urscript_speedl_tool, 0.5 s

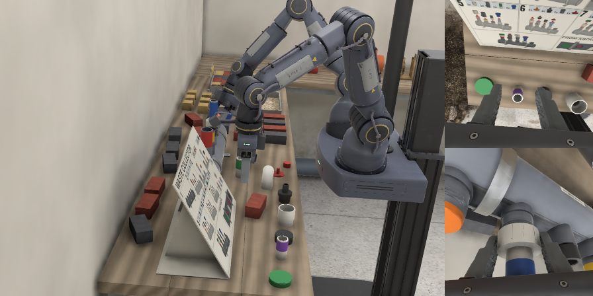R -1 703 1948, -44 84 -32, 59 0 -81, 52. L 88 607 1290, 0 100 0, 7 0 100, 43. Base. Camera 859, 2 38 92, 100 -5 0

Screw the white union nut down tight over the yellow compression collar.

speedl(in_tool([0.000, 0.000, 0.000, 0.00, 0.00, 0.00]), a=5) # right
rq_move(105) # right
speedl(in_tool([0.000, 0.000, 0.000, 0.00, 0.00, 0.00]), a=5) # left
rq_move(155) # left
set_base([0.000, 0.000, 0.000])
